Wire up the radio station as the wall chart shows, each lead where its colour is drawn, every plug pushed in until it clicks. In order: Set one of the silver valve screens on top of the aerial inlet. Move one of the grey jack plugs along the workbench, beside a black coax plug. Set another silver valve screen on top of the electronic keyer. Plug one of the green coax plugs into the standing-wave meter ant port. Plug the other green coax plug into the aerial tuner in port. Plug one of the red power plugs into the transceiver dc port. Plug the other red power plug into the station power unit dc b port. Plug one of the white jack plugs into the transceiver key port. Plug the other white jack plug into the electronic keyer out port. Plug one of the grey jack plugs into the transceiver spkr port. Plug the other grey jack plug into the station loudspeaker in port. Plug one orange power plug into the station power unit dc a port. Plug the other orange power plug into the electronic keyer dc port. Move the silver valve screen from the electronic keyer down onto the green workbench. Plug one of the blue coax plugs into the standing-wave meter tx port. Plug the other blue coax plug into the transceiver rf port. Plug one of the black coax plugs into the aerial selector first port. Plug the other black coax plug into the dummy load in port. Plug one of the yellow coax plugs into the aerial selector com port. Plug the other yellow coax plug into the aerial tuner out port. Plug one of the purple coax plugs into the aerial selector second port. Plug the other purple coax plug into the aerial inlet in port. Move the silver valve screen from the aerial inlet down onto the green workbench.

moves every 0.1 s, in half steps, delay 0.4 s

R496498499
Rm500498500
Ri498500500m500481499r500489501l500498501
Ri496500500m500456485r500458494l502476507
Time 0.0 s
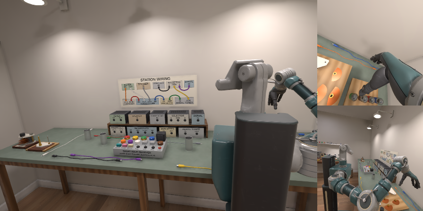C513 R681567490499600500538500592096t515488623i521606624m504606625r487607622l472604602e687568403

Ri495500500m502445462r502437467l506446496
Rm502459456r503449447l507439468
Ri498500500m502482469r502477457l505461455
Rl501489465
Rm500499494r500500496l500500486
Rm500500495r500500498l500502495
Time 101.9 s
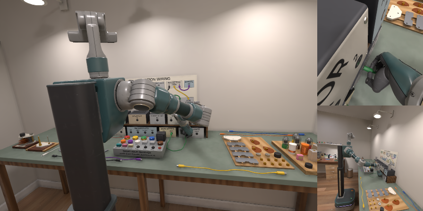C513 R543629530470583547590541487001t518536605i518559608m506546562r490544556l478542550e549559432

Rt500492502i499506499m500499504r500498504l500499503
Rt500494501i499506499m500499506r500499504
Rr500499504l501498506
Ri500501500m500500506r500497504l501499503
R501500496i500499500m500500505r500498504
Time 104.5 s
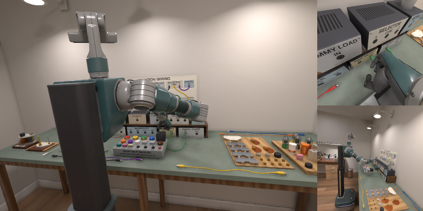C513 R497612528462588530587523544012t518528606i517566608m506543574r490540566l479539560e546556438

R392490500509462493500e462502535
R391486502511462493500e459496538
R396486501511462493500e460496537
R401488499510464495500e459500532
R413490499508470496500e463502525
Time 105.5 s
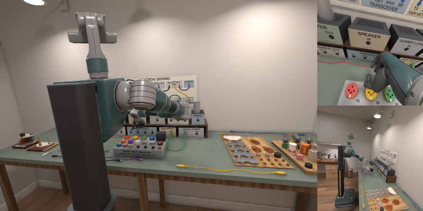C513 R445607528458589517542502591012t518528606i517566608m506543574r490540566l479539560e527558455

hold
hold
hold
R496500501
hold
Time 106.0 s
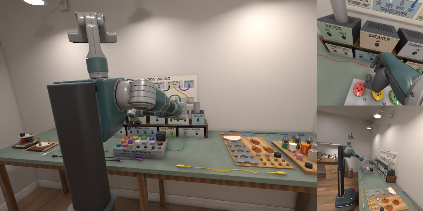C513 R439607528457589516535501594012t518528606i517566608m506543574r490540566l479539560e524558457

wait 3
B500505500
B499514500
R496500501501500498500 B498526500
B498536500
B497546500
B497553500
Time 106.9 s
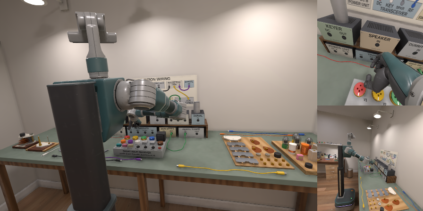C513 R439607528457589516535501594012t518528606i517566608m506543574r490540566l479539560e524558457

B496559500
B496564500
B496567500
B496568500
B496568500
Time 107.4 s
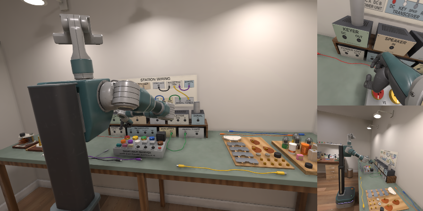C513 R420607531458589516535500594012t518528606i517566608m506543574r490540566l479539560e504558460

B496566500
B496562500
B496556501
B496550500
B497542500
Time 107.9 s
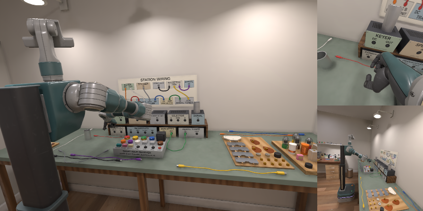C513 R386607536458589516535500594012t518528606i517566608m506543574r490540566l479539560e471558465

B498532500
B499522500
B500511500
R503498497
hold
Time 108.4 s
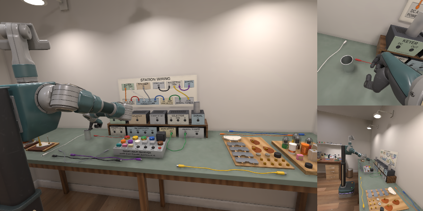C513 R358607540458589516535500594012t518528606i517566608m506543574r490540566l479539560e443558469

hold
hold
hold
hold
hold
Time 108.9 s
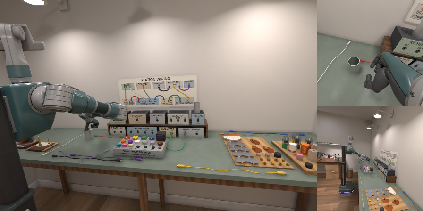C513 R353607541458589516535500594012t518528606i517566608m506543574r490540566l479539560e438558470

hold
R499502502
R500510519
R503522539
R507532558
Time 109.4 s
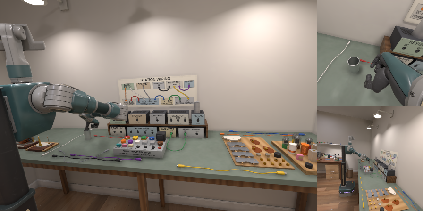C513 R352607541458589516535500594012t518528606i517566608m506543574r490540566l479539560e437558470

R509538565
R508536562e467502516
R506532555e469498517
R506526544
R503518533
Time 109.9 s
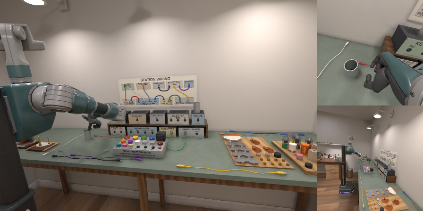C513 R354613552457589515535501594012t518528606i517566608m506543574r490540566l479539560e433559472

R502508518
hold
hold
hold
hold
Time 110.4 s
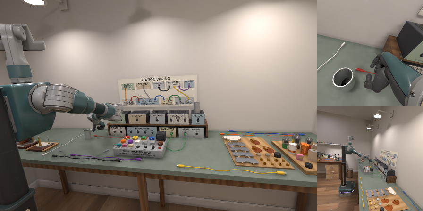C513 R355619562457589515535500594012t518528606i517566608m506543574r490540566l479539560e427559475

R488518511500494500500
R479536522500490500500
R472550531501486498500
R472552531501486498500
R477552522503490499500
R485546514502496501500
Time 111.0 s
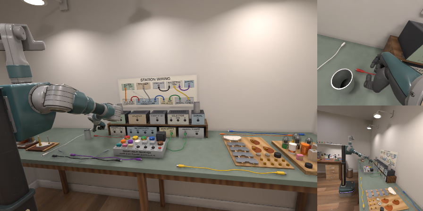C513 R354621564457589515533500594012t518528606i517566608m506543574r490540566l479539560e426560475

R490536505e463508504
R493524502500500500500
R496512501
hold
hold
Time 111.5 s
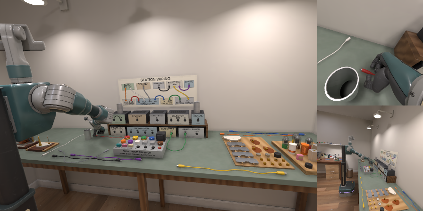C513 R349634570456589511525500597012t518528606i517566608m506543574r490540566l479539560e412564477

hold
hold
hold
R501498496
hold
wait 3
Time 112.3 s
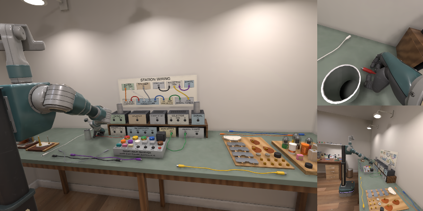C513 R348637570456589511525500597012t518528606i517566608m506543574r490540566l479539560e409564477

R499500497
R499502497
hold
R497502497
R499504497
Rt500502501i501497500
Rt500504501i501495500
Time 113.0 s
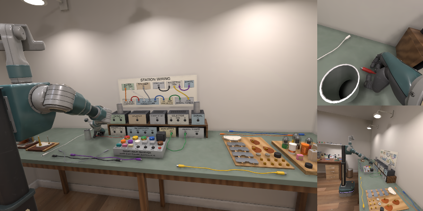C513 R349637570456589511525500597012t518528606i517566608m506543574r490540566l479539560e409564477

hold
Rt499503500i500495500
Rt499502500i500495500
Rt499502500i500495500
R501502498t499503500i500495500
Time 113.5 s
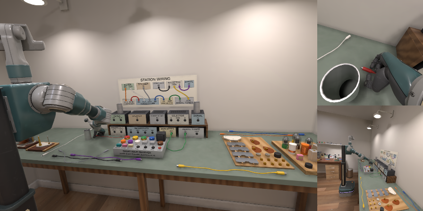C513 R349637570456589511525500597008t518530606i518563608m506543574r490540566l479539560e409564477

Rt499503500i500499500
Rt501508496i502492495m500500499r500500498l500501499
Rt502517490i504483488m500500497r500500497l500500497
Rt503524484i505477482l501500497
Rt502521487i504480485m500500497r500500497l501500497
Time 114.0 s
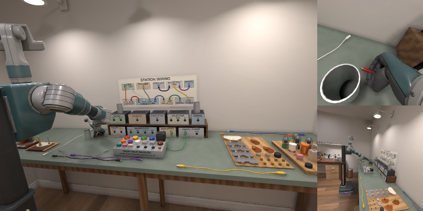C513 R349637570456589511525500597002t518533606i518557608m507543574r490540566l479539560e409564477

Rt503523485i505478483m500500497r500500497l501501497
Rm500500497r500500497
Rm500500497r500500497l500500498
R499496497m500500497r500500497l500500498
R499478497
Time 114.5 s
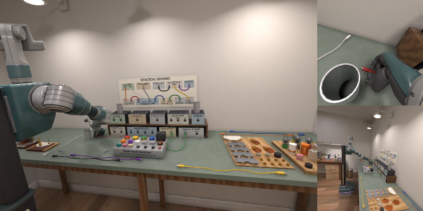C513 R349637570456589512525500597000t518536605i519556607m507544570r490540563l479539556e409564477

R499454497500502500500t503520486i505479483m500500497r500501497l500501498
R498428493500506500500t502516489i504482487m500500497l500501498
R498414489497512501500t501512492i503486490r500501497l500501498
R497400484496514501500t500508495i502489493m500501498e534460512
R497394480496516501500t501511494i503487492r499501499l500501499e533452514
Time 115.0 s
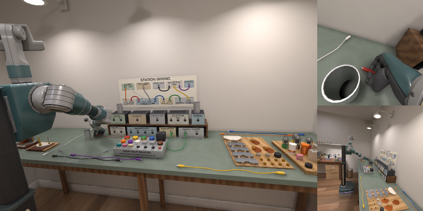C513 R349635570456589512525500597000t518536606i519556608m507544566r490540559l479540553e410564477

R496392475496516501500t502514492i502485490m500501499r499502500e530452513
R495392471495518502500t503517489i501483488e524456511
R495392466495518502500t503519487i504481486e520456509
R492394461496518501500t503522486i505480484e514456509
R491398459496518501500t503523485i505479483e509456510
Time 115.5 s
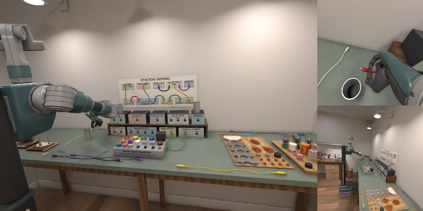C513 R349611567457589514536502593000t517535606i520556607m507545562r490541555l478542550e419555479

R488398456495516502500t503522485m500500501e505456510
R488400451493518502500e500456511
R484400448495518502500e493452513
R481404447495518502500
R476404447496518505500
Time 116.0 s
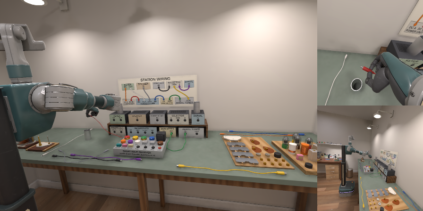C513 R348582557458589518551507586000t518536605i519556607m507545562r490543556l478542550e425542482

R468406446497520508500
R462406446499520508500e465452515
R454410450501520509500e465426515
R451414457501518509500e465398509
R451428466502516507500e460406505
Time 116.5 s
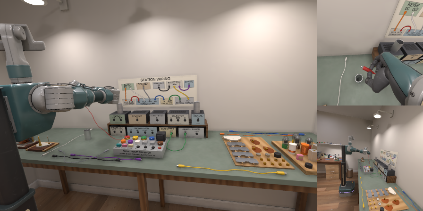C513 R345560546459588521563511577000t519536605i519556607m507545563r490543556l478542550e424533484

R456444474502514507500e456438504
R469468485501512504500t502518488i504481486m500500499
R489490494499510504500t501514491i503485489m500501498r500501498l500501499
R515514501497510501500t500510495i502488493
R539534503496510501500t500508496i502490494r500501499
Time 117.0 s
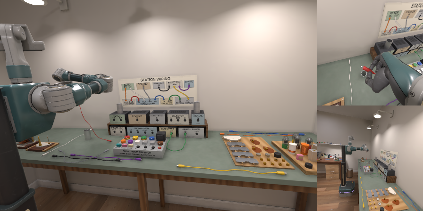C513 R334539536457585530574515566000t519536605i519556607m507545563r490543556l478542550e415514487

R561550507494512500500m500500501l500499501
R574558507491516501500
R582564508491518501500t502510494r500500501e558534486
R585566507491520501500
R585564505491520501500
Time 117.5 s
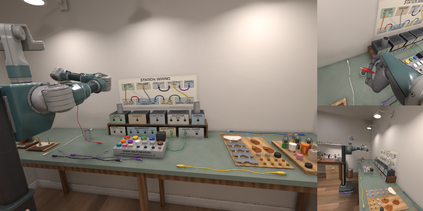C513 R338542536458585532580518557001t518535606i523555607m507546561r490544554l478543549e416514487

R585564505491520501500
R585564507493520502500
R585566507495520502500e555538471
R585566507495522502500e554534468
R585566507496522505500t504510494i498490493e552534466
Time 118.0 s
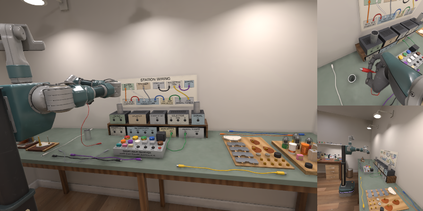C513 R358557538462587532588523542000t517535606i523555607m507546562r490544555l477542550e428522483

R583566506498522506500e549536464
R583566506498522506500e544532465
R583566506498522506500i501491495
R583568506498524506500
R581568505498524506500
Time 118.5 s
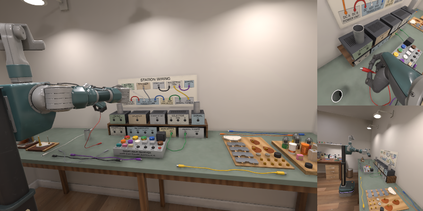C513 R383576540465587535593528522001t519535605i520556607m507546562r490544555l477542550e445534474

R580570507500524506500
R578572506501524504500e524526468
R578572508501524504500e518524472
R573574509500522506500t500511494i502490493e512526477
R571576510500522506500t500509495i502491494e507530479
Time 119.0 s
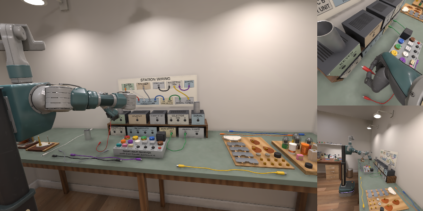C513 R402592542468586539594533504001t520535605i519556607m507546562r490544555l477542550e452540466

R561572509501522504500t501512494i503488493e500528487
R548566508501520504500t501515492i503486491
R527556507501514503500t502517490i504484489
R514542507501508503500t501513493i503487492
R505522504t500510494i502489493
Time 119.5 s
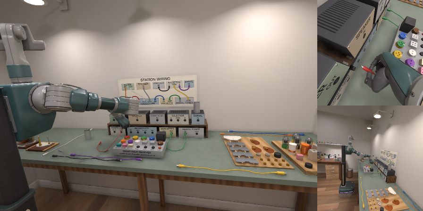C513 R422611545472585545591538485001t520535605i519556607m507546562r490544555l477542550e457547459

Rt500509495i502491494
Ri501490494l501500500
hold
R496498499
hold
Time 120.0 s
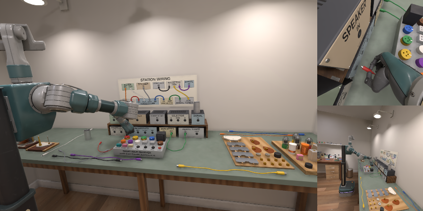C513 R428622547474584548588541477001t520535605i521556608m507546562r490544555l477542550e455553458

hold
R496498501
hold
R496498499
hold
